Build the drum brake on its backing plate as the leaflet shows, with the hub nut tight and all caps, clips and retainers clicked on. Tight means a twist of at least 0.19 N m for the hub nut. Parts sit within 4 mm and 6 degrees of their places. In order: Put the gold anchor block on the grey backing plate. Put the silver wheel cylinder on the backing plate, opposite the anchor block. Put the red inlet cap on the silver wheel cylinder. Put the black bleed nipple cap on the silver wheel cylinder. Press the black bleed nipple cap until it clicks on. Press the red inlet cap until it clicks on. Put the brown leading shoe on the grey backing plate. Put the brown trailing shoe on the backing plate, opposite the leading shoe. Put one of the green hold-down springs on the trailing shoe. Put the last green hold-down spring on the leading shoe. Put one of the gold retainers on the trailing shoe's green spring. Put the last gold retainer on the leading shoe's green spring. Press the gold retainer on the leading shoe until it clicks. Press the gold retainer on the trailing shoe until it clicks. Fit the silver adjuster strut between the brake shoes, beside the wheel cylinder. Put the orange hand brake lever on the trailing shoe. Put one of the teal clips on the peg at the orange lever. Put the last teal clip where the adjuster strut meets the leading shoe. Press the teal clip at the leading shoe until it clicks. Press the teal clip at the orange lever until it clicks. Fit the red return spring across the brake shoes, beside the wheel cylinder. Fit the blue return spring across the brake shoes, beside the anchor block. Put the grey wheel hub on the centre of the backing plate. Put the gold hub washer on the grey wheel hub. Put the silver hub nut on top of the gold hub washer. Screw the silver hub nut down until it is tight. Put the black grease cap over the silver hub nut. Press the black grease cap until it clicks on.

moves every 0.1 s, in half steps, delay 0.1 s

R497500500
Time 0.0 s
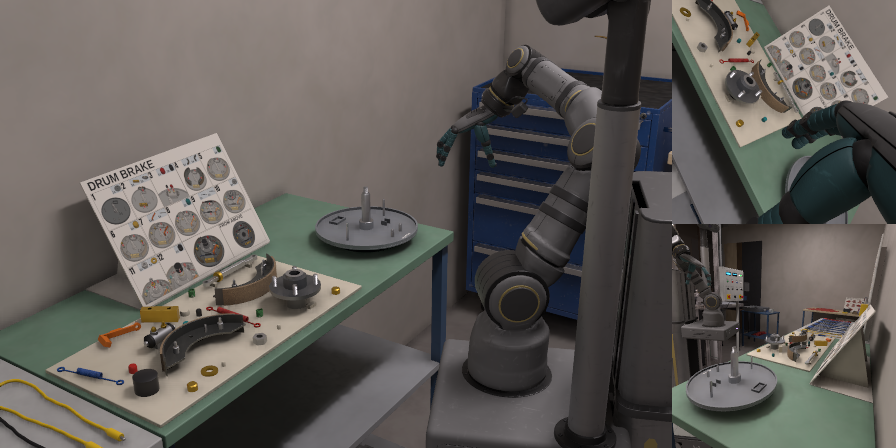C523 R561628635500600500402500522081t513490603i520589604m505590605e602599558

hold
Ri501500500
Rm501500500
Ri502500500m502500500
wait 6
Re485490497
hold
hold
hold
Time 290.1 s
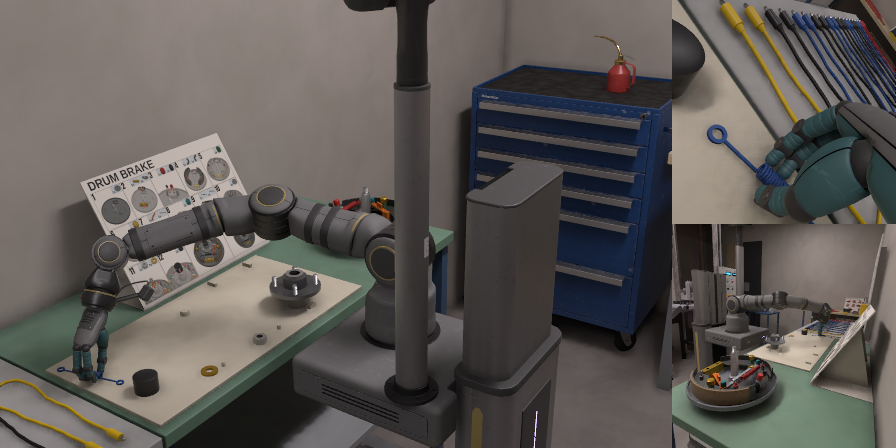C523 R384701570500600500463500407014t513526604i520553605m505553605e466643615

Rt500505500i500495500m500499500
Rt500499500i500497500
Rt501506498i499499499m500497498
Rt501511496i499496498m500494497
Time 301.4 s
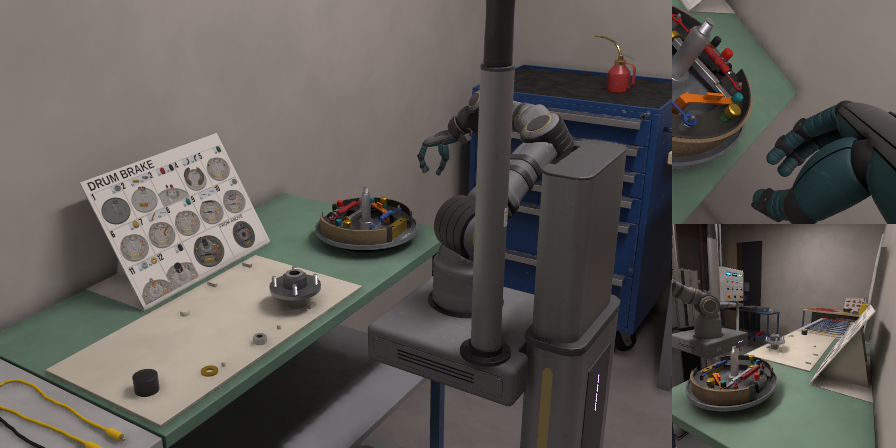C523 R556667740490599507414488549021t513522604i520556605m506556606e604623651

hold
R494498495500498500500
R477496473500490500500t500494500i500505500m500506500
R453492442499478498500t500489500i500511500m500511500
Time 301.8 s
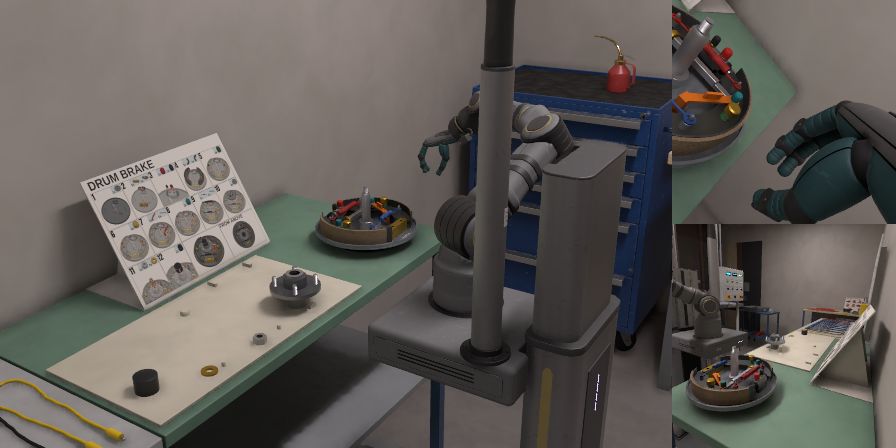C523 R556667740490599507414488549021t513522604i520556605m506556606e604623651

R430488415499468498500t500484500i500516500m500516500
R414486400498460497500t500483500i500517500m500517500
R403488403498454497500
R396492413498450497500
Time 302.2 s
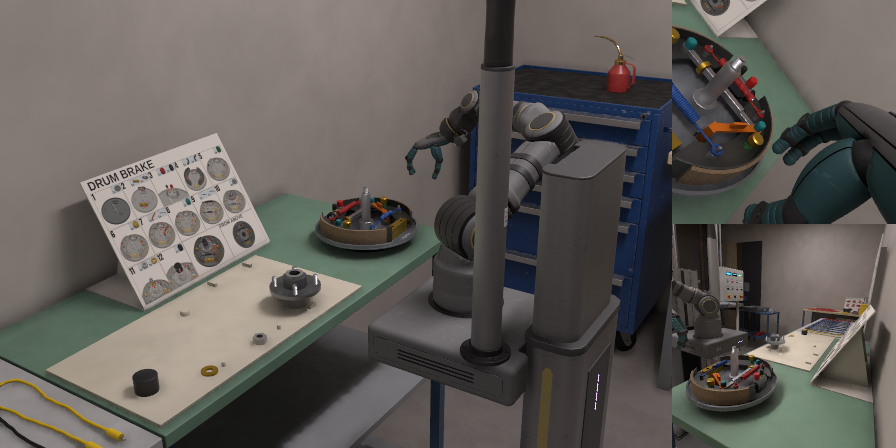C523 R548666731490599506408489538050t513508605i520571606m506571606e604620647

R389494427498448497500
R383496436499448496500
R375498439499448496500e460506550
R370500438499450496500e451506555
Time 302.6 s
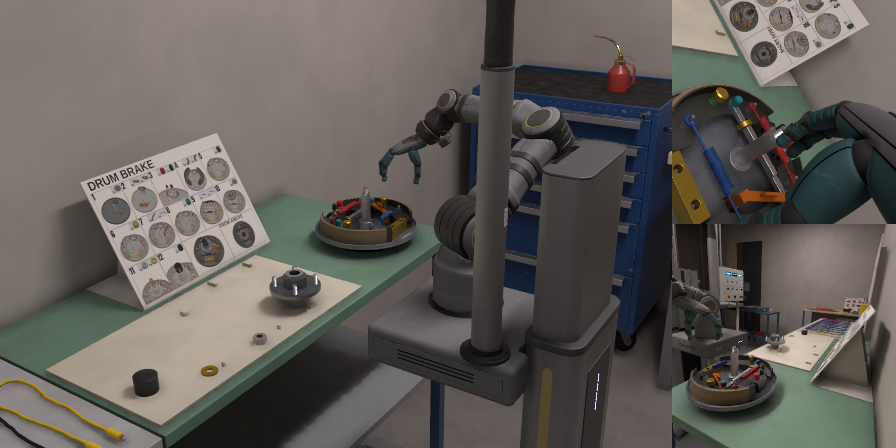C523 R532665718491600502401491513063t513501604i520577606m506578606e602619649

R366502434499450496500e445506557
R365504429499454496500
R367508425500456497500
R369510421500458497500
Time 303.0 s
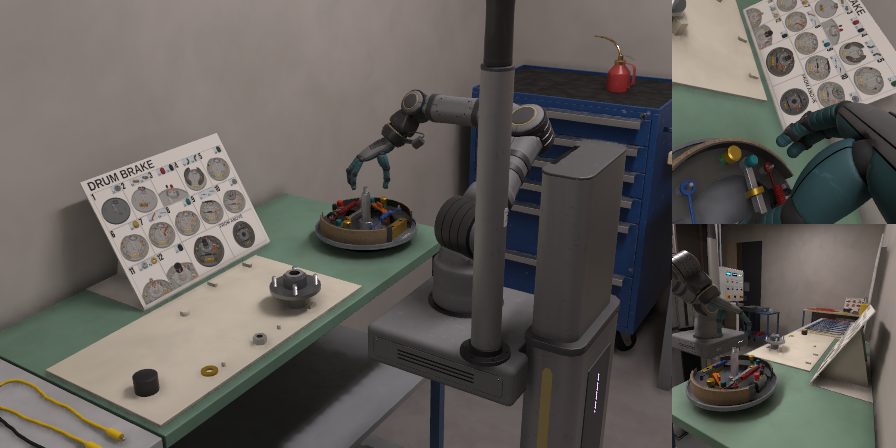C523 R513665709494600500401494487064t513501604i520577606m506578606e594619658

R373510416500460497500
R376510411500462497500
R380512403500464497500
R387512398500466497500
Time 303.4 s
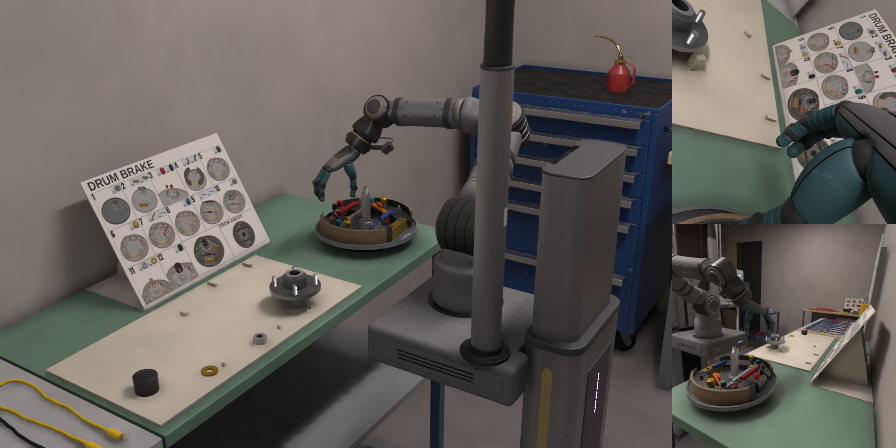C523 R493667697496600499406496466064t513501604i520577606m506578606e583619664

R396514391500466497500e430502523
R407514382500468500500
R429514371500470500500
R449514360500470500500
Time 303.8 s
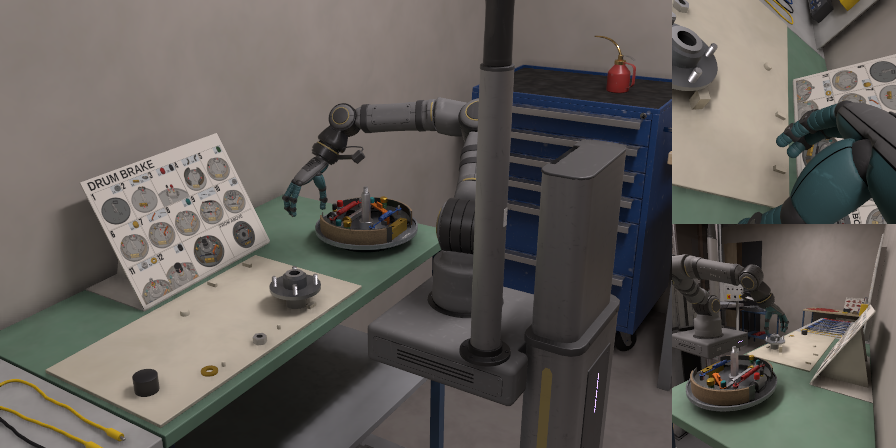C523 R477669681498600499413497450064t513501604i520577606m506578606e572618668

R470516355502472499500
R483516349502472499500
R496518350502472499500
R505520352500472497500
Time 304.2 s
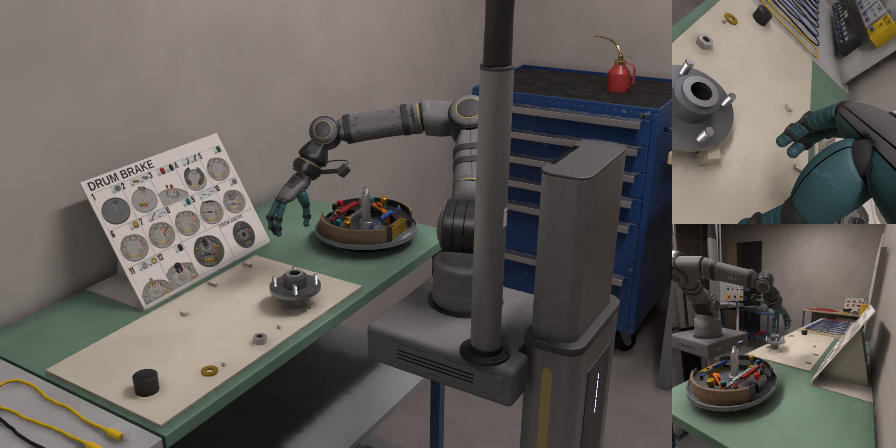C523 R470671660498600500422498438064t513501604i520577606m506578606e567616667

R511528373500474497500
R513534399499478498500
R510530434
hold
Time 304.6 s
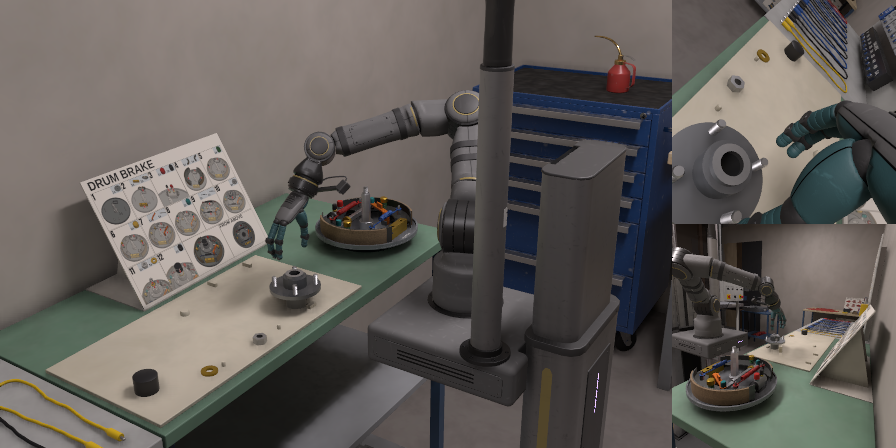C523 R471675639499600500431500428064t513501604i520577606m506578606e564613666

hold
hold
hold
R500500500
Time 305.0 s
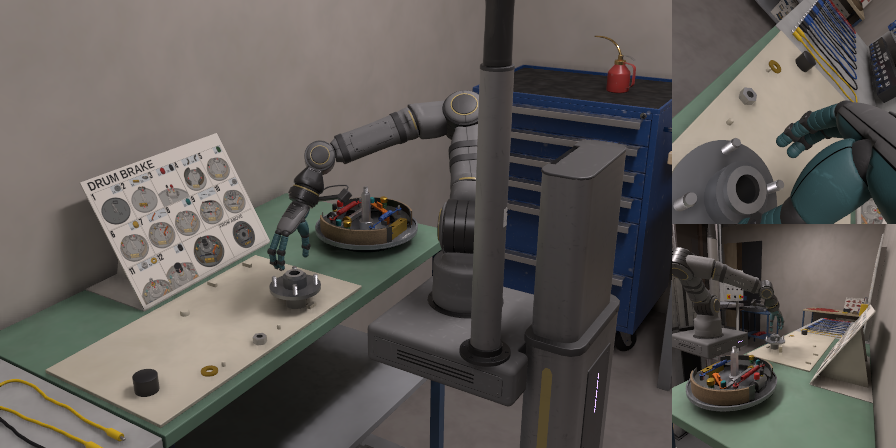C523 R472677635499600499433499425064t513501604i520577606m506578606e563613666

R500504500
R503524500
R504546499
R504558499
R503558500
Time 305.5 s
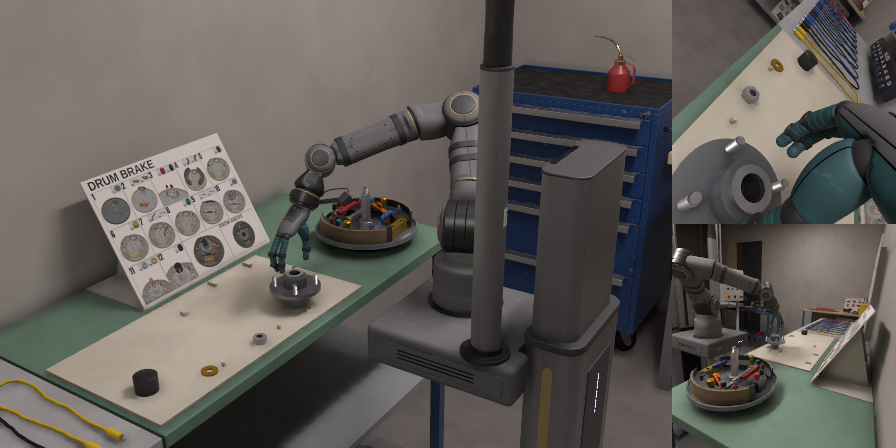C523 R472680635499600499433499425064t513501604i520577606m506578606e563614666

R501548502
R500538500
R500524500
hold
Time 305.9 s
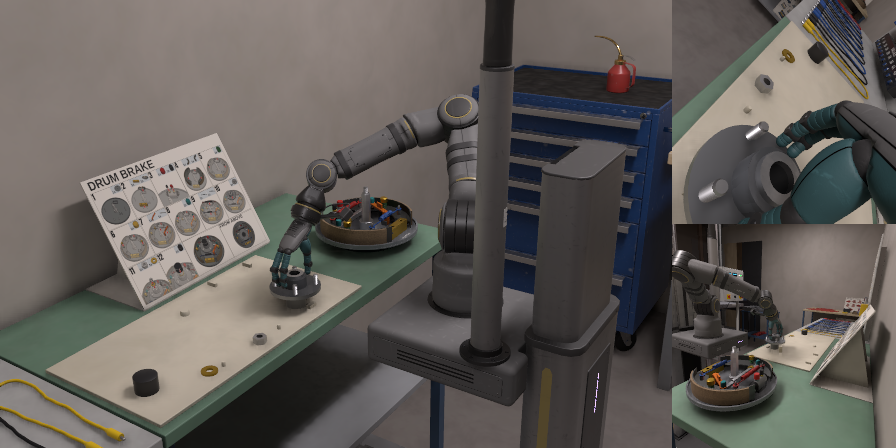C523 R473688635499600499433499425064t513501604i520577606m506578606e562616668

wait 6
R501498502
hold
hold
hold
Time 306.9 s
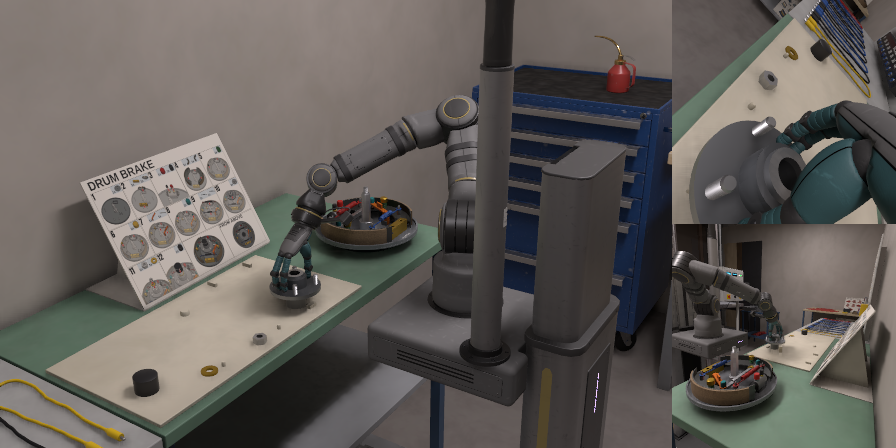C523 R473689635499600499433499425064t513501604i520577606m506578606e561616668

Rt500503500i500498500m500498500
Rt500505500i500496500m500496500
Rt500505500m500496500
Rt500505500i500496500m500495500
Rt500505500i500496500m500495500
Rt500505500i500496500m500495500
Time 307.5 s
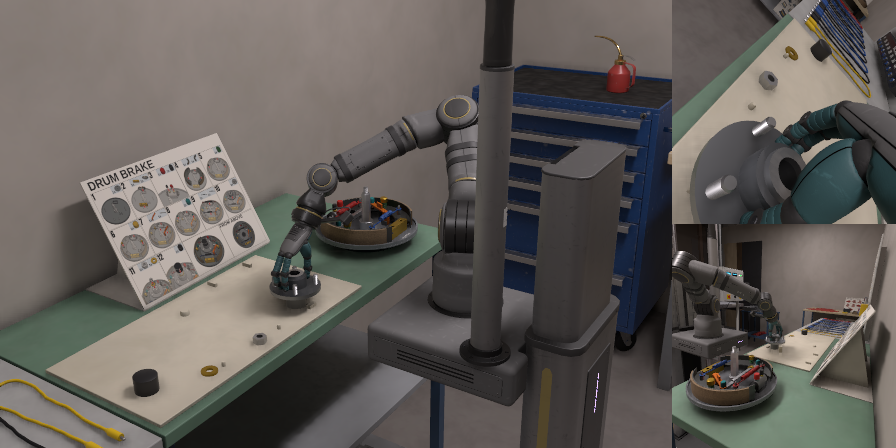C523 R473689635499600499433499425055t513506604i520573606m506574606e561616668

Rt500504500i500496500m500495500
Rt500499500i500495500m500495500
Rt500499500i500495500m500494500
Ri500495500m500499500
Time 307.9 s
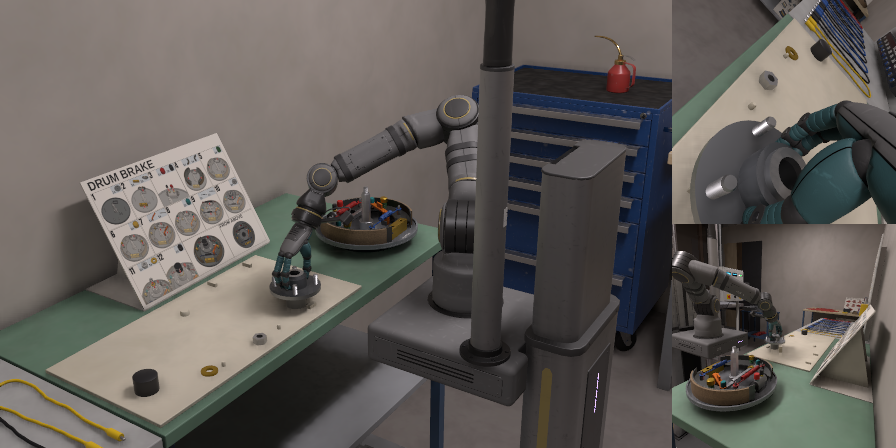C523 R473689635499600499433499425047t513509604i520568606m506568606e561616668

Rt500501500i500499500m500499499
Rt501515499i499494499m500493498
Rt502528495i499488498m499486496
Rt503536490i498483496m499482494
Rt502534490i499483496m499482494
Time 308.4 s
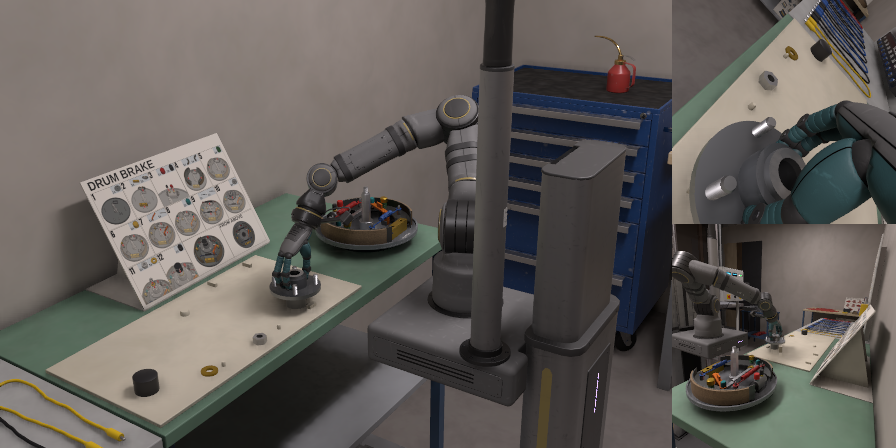C523 R473689635499600499433499425042t513511605i520566605m505566605e561616668

Rt502535489i498481496m500480494
hold
Rt501528493i498485497m500484496
Rt500527493
R500500503500498500500t501530492i499484497m500483495
Rt500525494i499487497m500485496
hold
Rt500529492i498485497m499484495
R500496503t501534490i498482496m499481494
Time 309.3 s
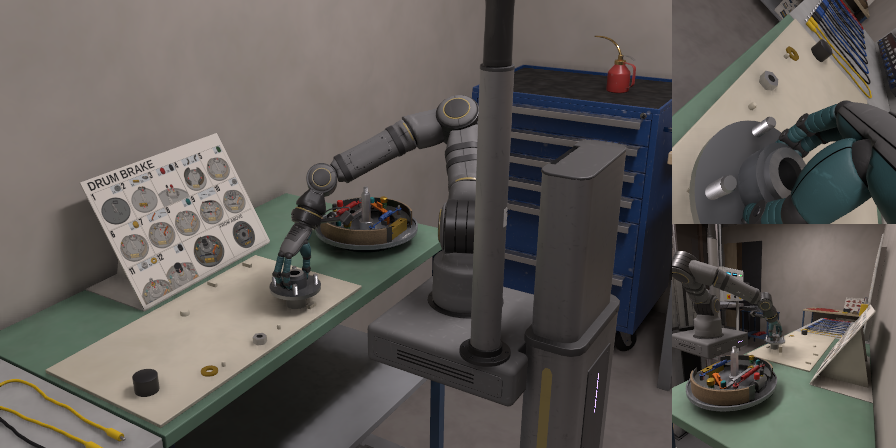C523 R473689635499600499434499425042t514511605i520565605m505566605e561616668

R500480503t501535489
R498460507500502500500t501535489i498481496
R494434525500508500500
R488416544500514500500
R486414574500520500500
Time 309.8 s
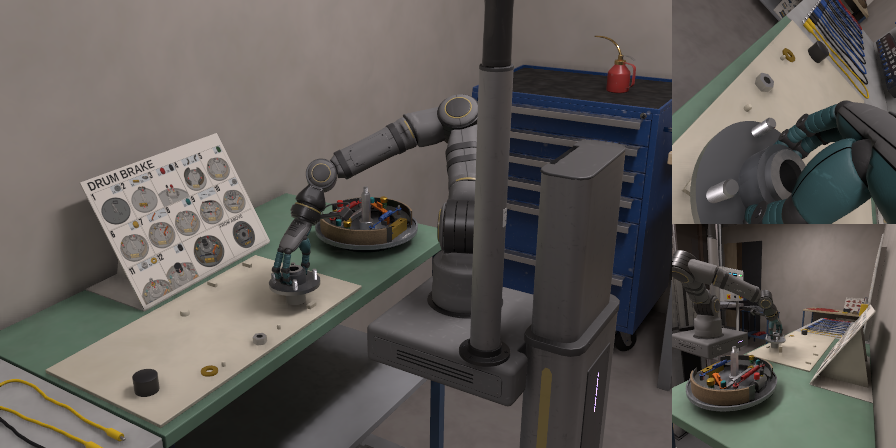C523 R473686636500600499433499426041t512511605i520564605m505566606e562615667

R483428596500526500500
R483444613500530500500
R487456621500532500500e511506504
R492462624500532500500e509508506
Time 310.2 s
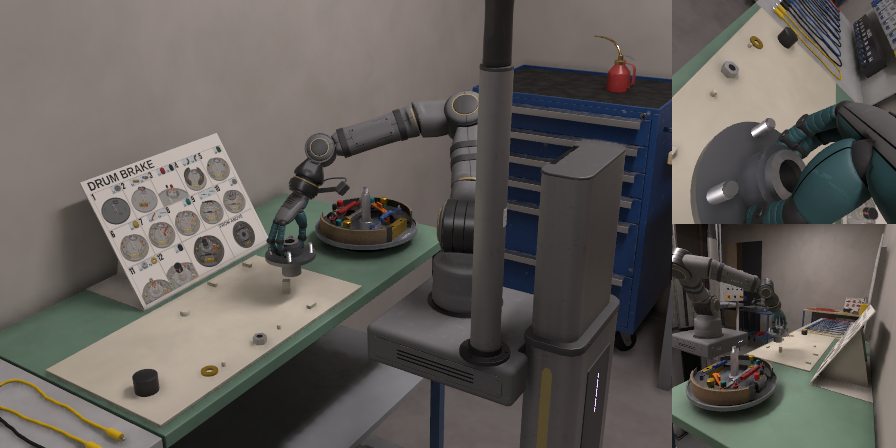C523 R470675648500600499425499434041t512511605i520564605m505566606e565614666

R498466625500534500500
R505466625500534500500
R511466623501534502500
R525464619501536502500
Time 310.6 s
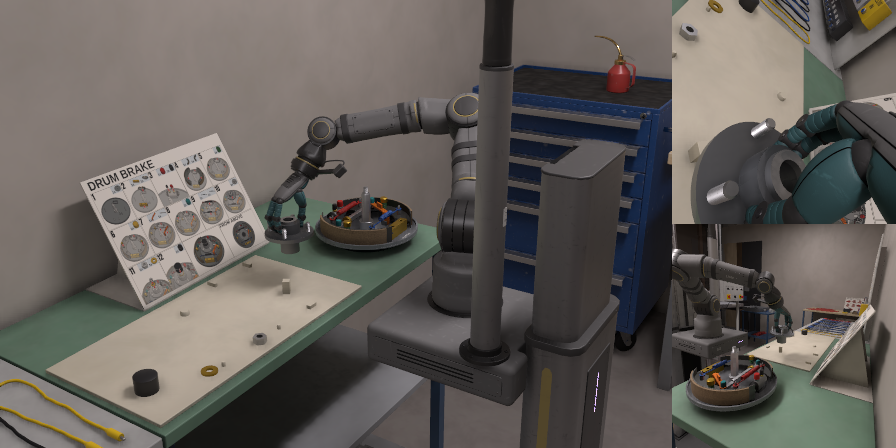C523 R469671666500600499415499448041t512511605i520564605m505566606e566615667

R542460614501538502500
R557458607500542500500t504536489
R566456603500544500500
R572456598500546500500
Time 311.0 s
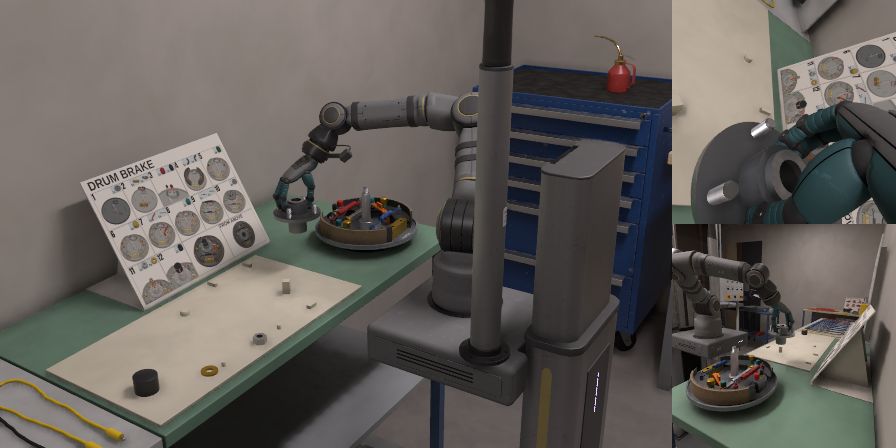C523 R474666684499600499406499465041t512511605i520564605m505566606e570614666

R577456597500548500500
R580456595500548500500
R583458592500550500500
R582460588500552500500e533482467
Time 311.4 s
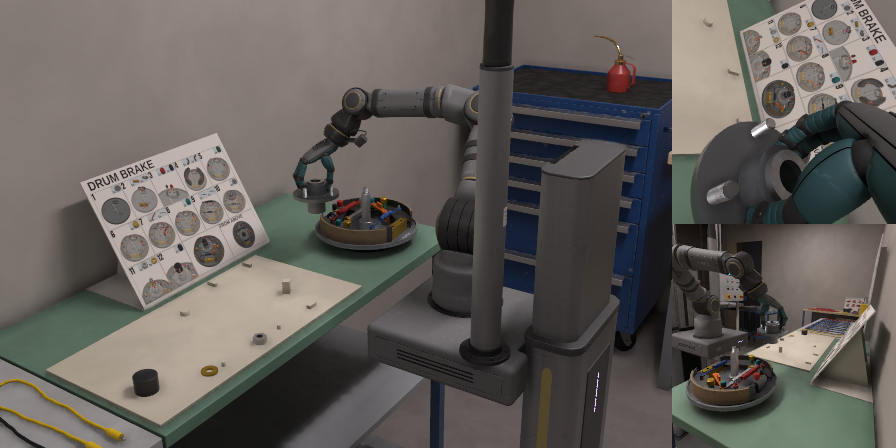C523 R485660699499600499401498489041t512511605i520564605m505566606e576611661

R582460584500554500500
R581460579502554499500
R578462576502554499500
R576468570502554499500t505536489
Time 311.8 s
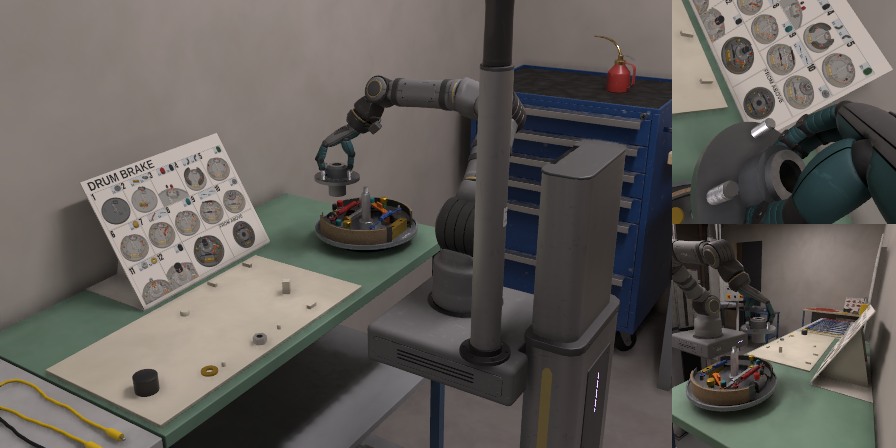C523 R497655712498600499401498516041t512511605i520564605m505566606e581608656

R574474564500552500500
R565492549500546500500
R551506531500536500500
R535512516500524500500
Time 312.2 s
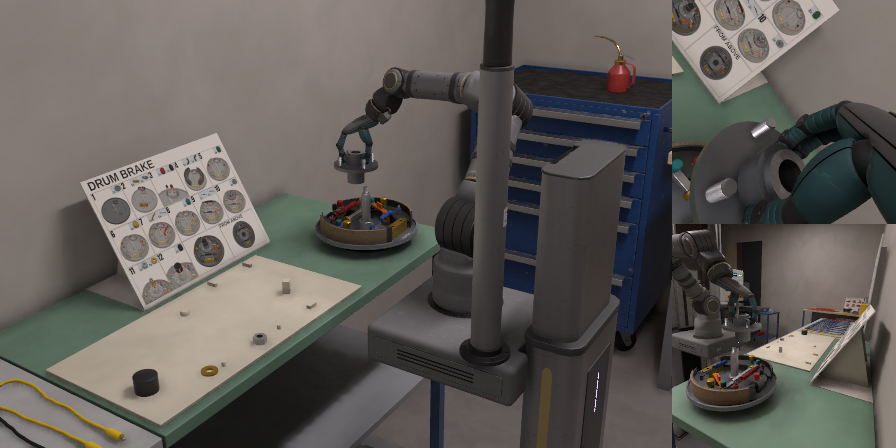C523 R508652722498600500409498542041t513511605i520564605m505565606e582605652

hold
hold
hold
hold
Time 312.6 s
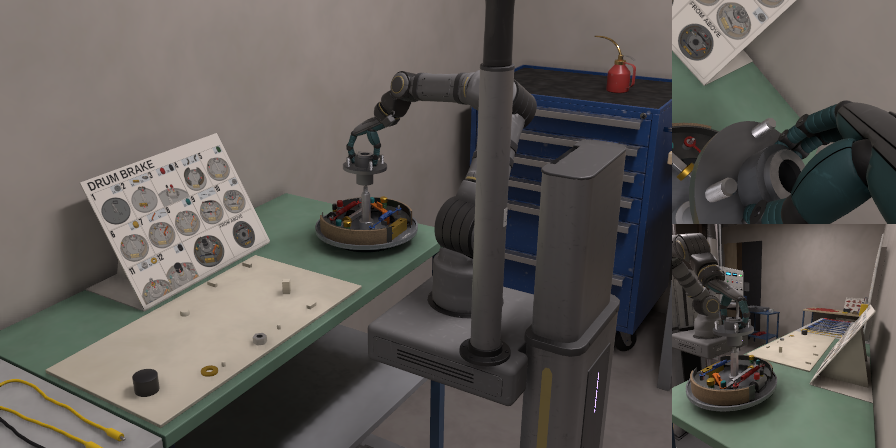C523 R513654724498600500414498551041t513511605i520564605m505565606e583604649

hold
R499500498502500499500
R498508497503502498500
R498514497
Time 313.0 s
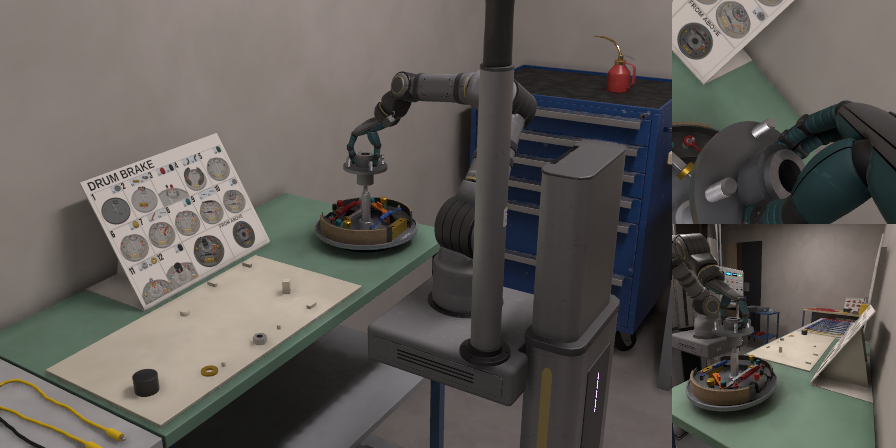C523 R513654724498600500414498551041t513511605i520564605m505565606e583604649

R498516494
R499516496503502498500
R499516496
R499518496
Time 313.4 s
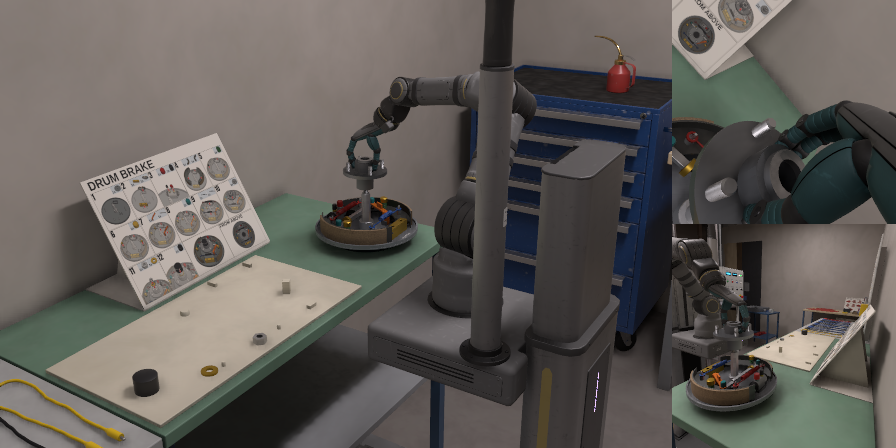C523 R513657724499600501415499552041t513511605i520564605m505565606e583603649

R498520497
R499528498
R499534498
R499542498
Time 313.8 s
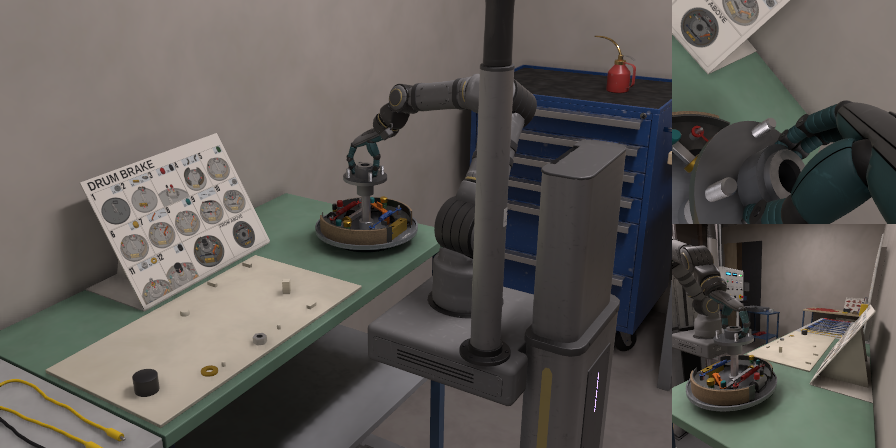C523 R512661723500600502415499552041t514511605i520564605m505565606e583603649

R499544498
R499546498t502536488m500482494
R499546498
R499546498
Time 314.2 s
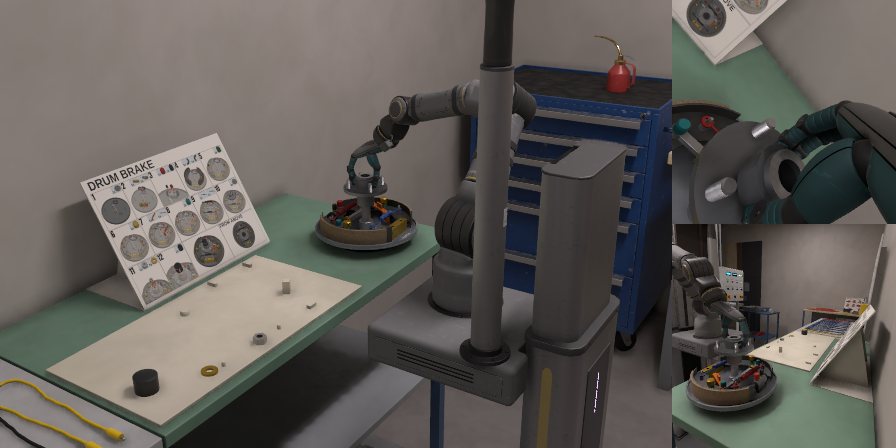C523 R512669723500600502415499552041t514511605i520564605m505565606e583604650

R499544498
R499536498
R497526500
hold
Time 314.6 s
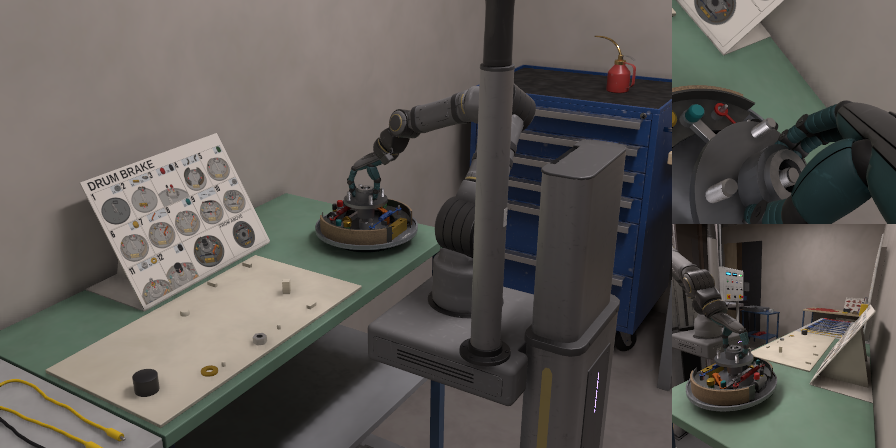C523 R512676723500600502415499552041t513511605i520564605m505565606e583606653

R500504500
hold
hold
hold
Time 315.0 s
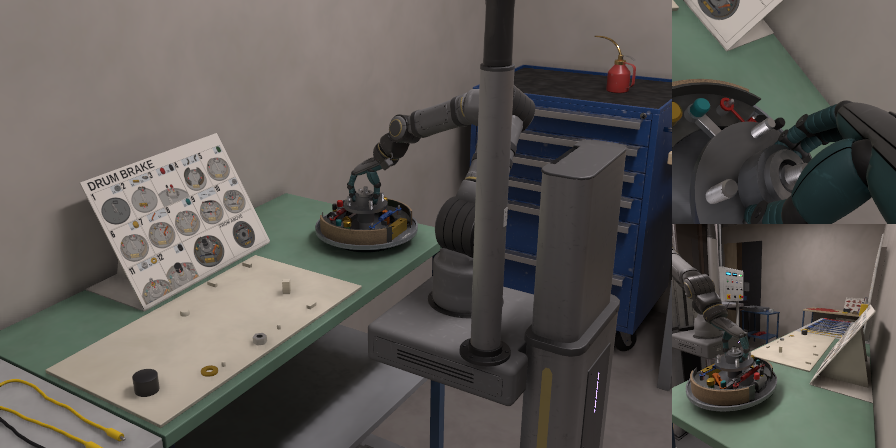C523 R512679723500600502415499552041t513511604i520564605m505565606e583607653

hold
hold
R499496498
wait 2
R499500498t502528493i498486497m500486496
Rt501510499i499495499m500495499
Rt500499500i500501500m500501500
Rt500499500i500501500m500501500
Rt500499500i500502500m500502500
Rt501498500i500502500m500502500
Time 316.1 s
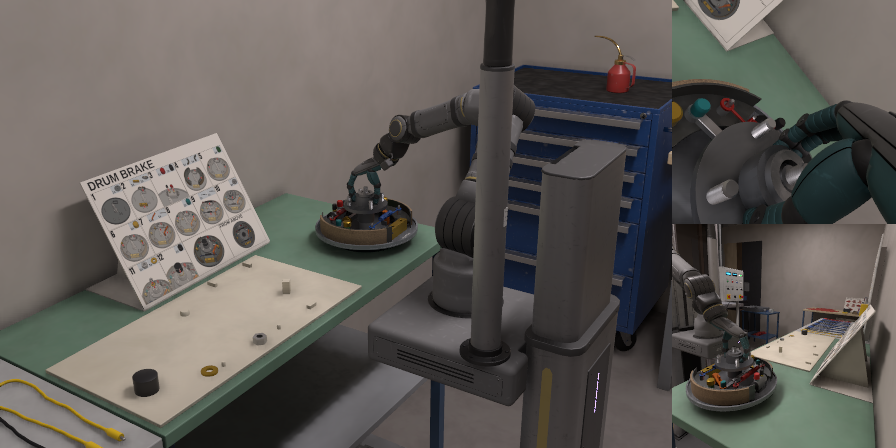C523 R512679723500600502415499552046t512508604i520566605m505568606e583607653

Rt501495500i500505500m500505500
Rt501492500i500510500m500510500
Rt500493500
Rt500497500m500505500
R498496501m500501499
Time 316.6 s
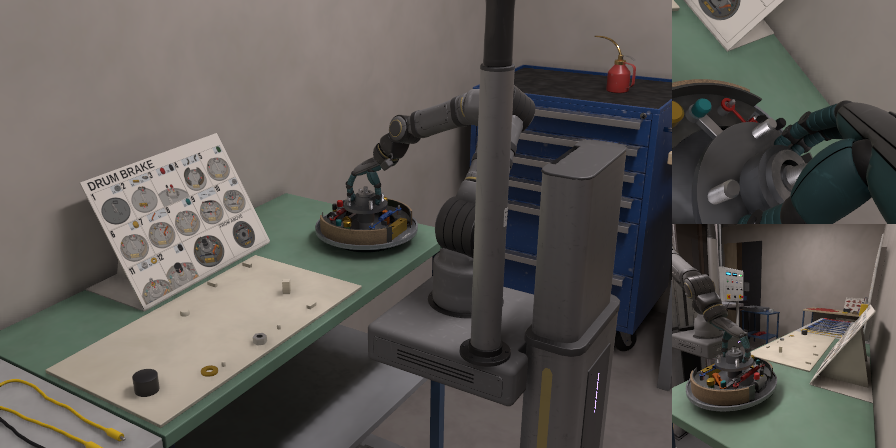C523 R512679723500600502415499552061t513502605i520575606m505576606e583607653

R500472500e505498494
R500450500
R500450500
hold
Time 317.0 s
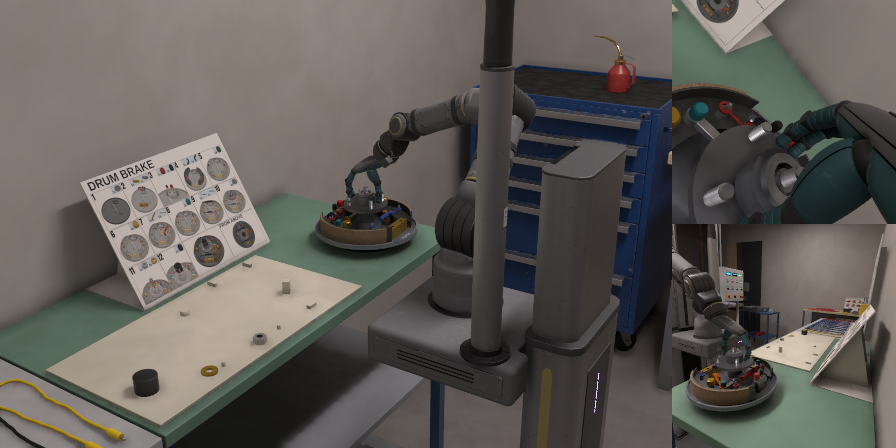C523 R512676723500600502415499552063t513501605i520577605m505577605e583606652

R498484501
hold
hold
hold
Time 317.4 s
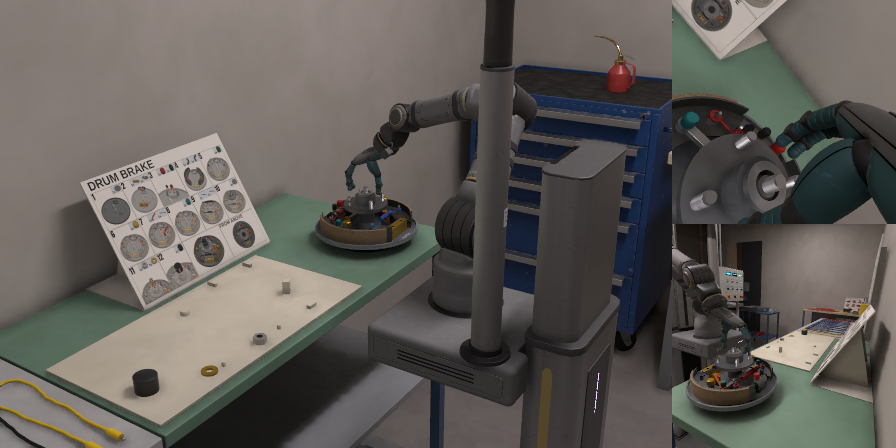C523 R512672723500600502415499552063t513501605i520577605m505577605e583605651

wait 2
Rm500499500
Rt500497500i498504500m499490499
Rt500493500i495508500m499473487
Rt500490499i494511499m499463468
Rt500491499i494508498m501470463
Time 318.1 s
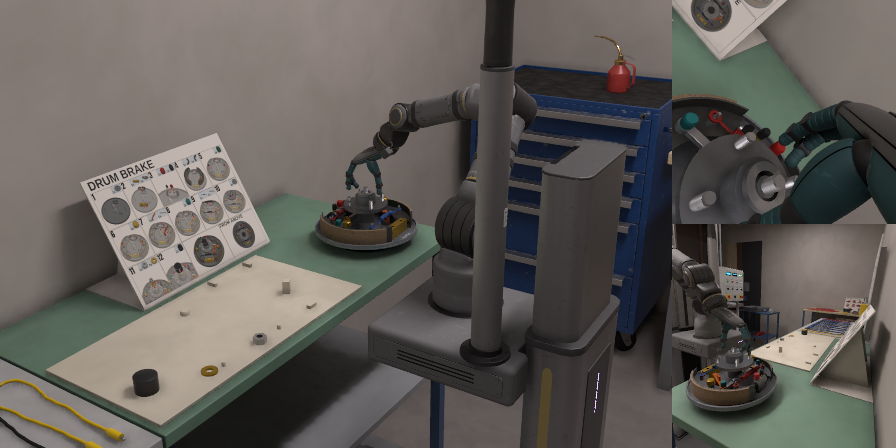C523 R512672723500600502415499552061t513497605i517583606m504559599e583605651

Rt500494499m501485473
Rm501496486
Rm500499493
hold
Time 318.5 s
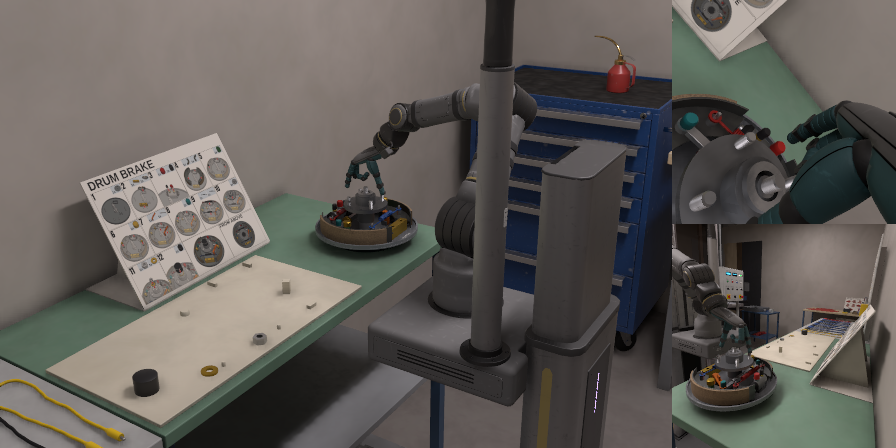C523 R512672723500600502415499552060t513490603i513588604m505537565e583605651

hold
R462488504500502500500t500501500i500497501
R427478503500504500500t500506501i500489497
R386480489499506498500t500509499i500483490
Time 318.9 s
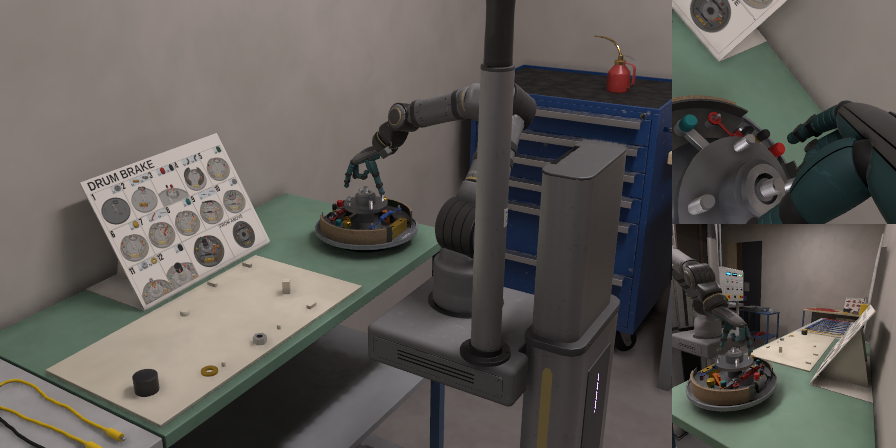C523 R511671723500600502415499553059t513490603i513587604m505536562e583605652

R364492470499508498500t500512495i500485487
R357502451500508500500t500513488i501490490
R356508436500508500500t500512487i500497495
R359510424t500508493i500500499
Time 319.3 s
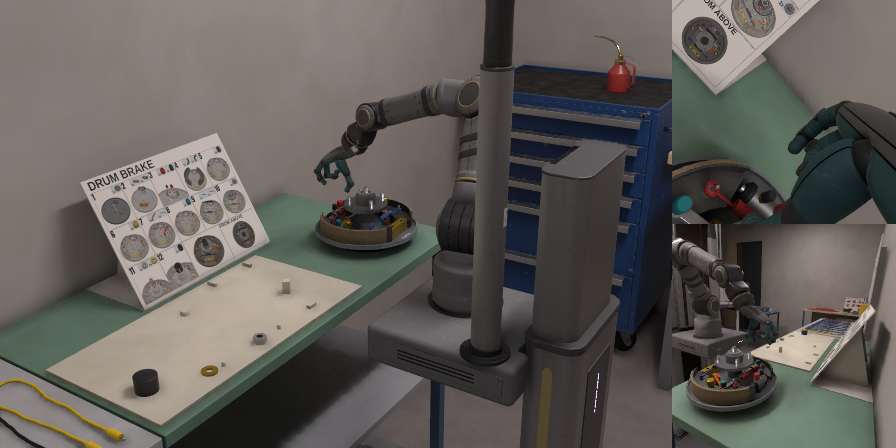C523 R491670719501600501417500556035t513505597i513568592m505536562e571603654

R362510414500506500500t500505500i501493498m500500499
R368510407501506502500t499499500i500498500m501500500e413484476
R375510399501506502500t500502498i501496499
R382510391501506502500t500511496i501491498m500500498
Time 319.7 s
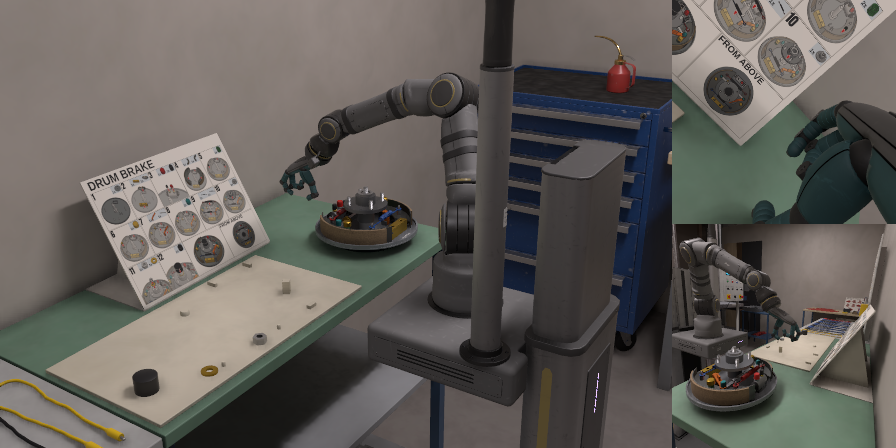C523 R471671707501600501419500558028t513510593i513565591m505536562e556600652

R389510384500506500500t500502498i500502500m499500500
R395508376
R403508370498504501500m500500501
R414508364498504501500
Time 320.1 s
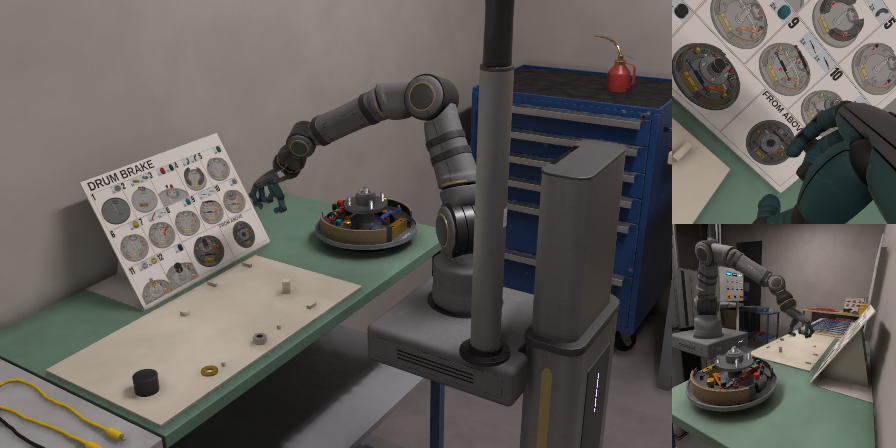C523 R454673689501600501420500561024t513514591i514565591m505536562e544598646

R422508358498504501500e448498459
R431508354500506500500
R440508352
R449510350500506500500
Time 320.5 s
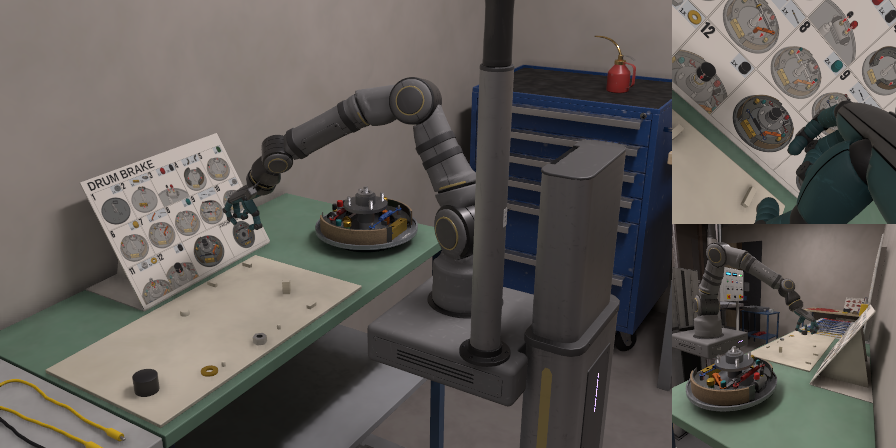C523 R442674668500600501422500562026t513513591i513567591m505536562e536597640

R458510346
R468512343500506500500
R477512341
R489514340500506500500
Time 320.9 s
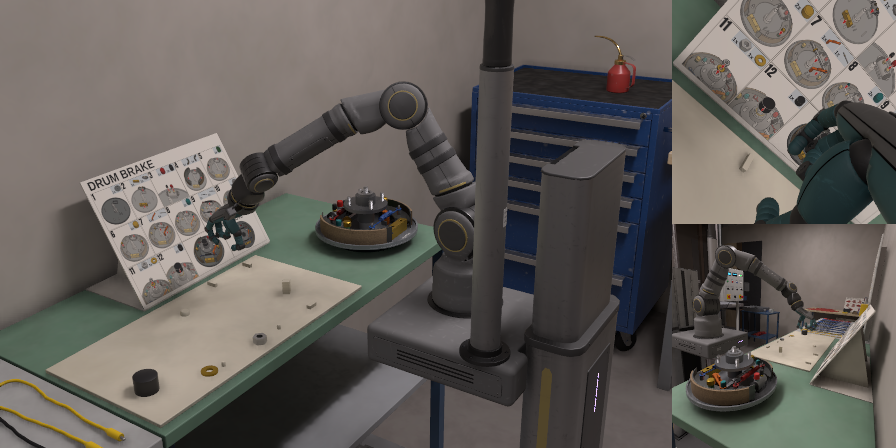C523 R435676645500600501424500564026t513513591i513567591m505536562e530598632

R497516341498506501500e471506459
R508518343498506501500e472508461
R518522343498506501500
R528524345500506500500
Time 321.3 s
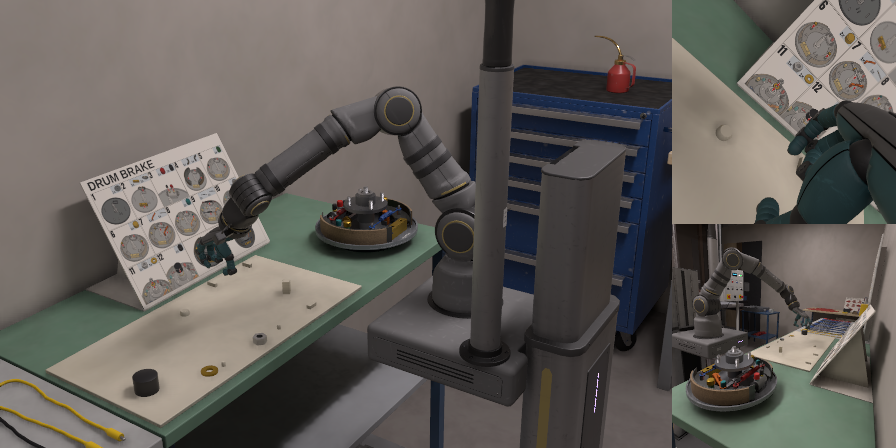C523 R435679621500600501426500567026t513513591i513567591m505536562e525598626

R536528346500508500500
R541532350500508500500
R537536351500508500500
R512538355500508500500
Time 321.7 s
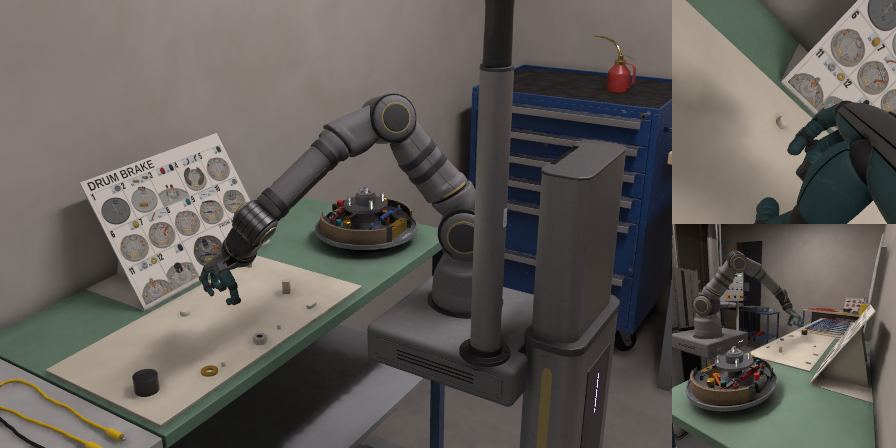C523 R440683598500600501428499570026t513513591i513567591m505536562e521600619

R483540359497508500500
R465544378
R462548404498506501500
R474538439
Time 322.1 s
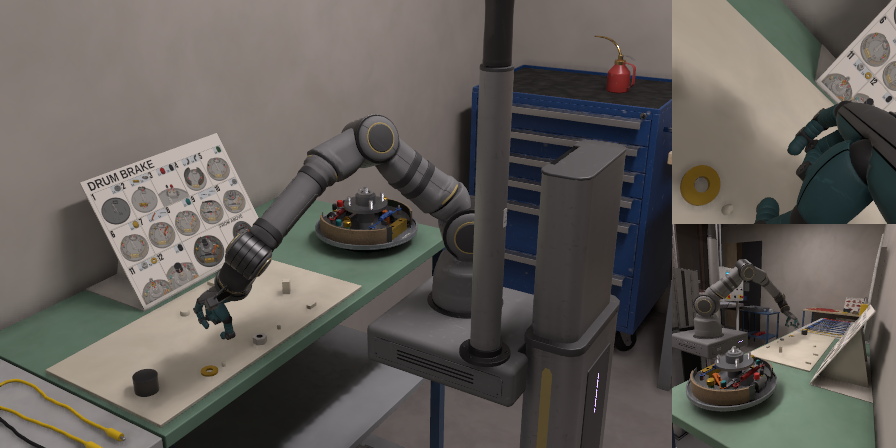C523 R438689577500600500431500572026t513512591i513567591m505536562e512608609

R486524468
hold
hold
hold
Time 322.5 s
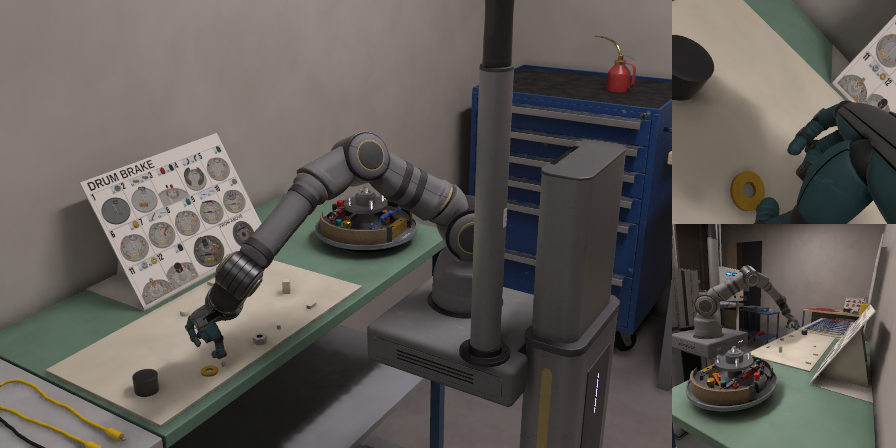C523 R435693571500600500432500574026t513512591i513567591m505536562e507614604

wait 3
R500496503
R501496504
hold
hold
R500498503
